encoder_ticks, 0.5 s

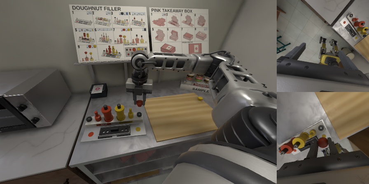R joints 95 65 -89 118 -86 94 -81, 378 -267 176, -1 -1 -100, -71 -70 1, 32. L joints 160 39 -119 94 -38 107 -131, 330 200 468, 0 0 -100, 0 -100 0, 110. Torso joints 440. Base. Head -38 36. Camera 110 -53 489, 64 -49 -59, -61 -79 0
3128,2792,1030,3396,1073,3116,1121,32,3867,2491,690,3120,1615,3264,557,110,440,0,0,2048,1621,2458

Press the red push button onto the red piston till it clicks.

3141,2551,1058,3203,1092,3143,1077,22,3867,2491,690,3120,1615,3264,557,110,440,0,0,2048,1622,2457
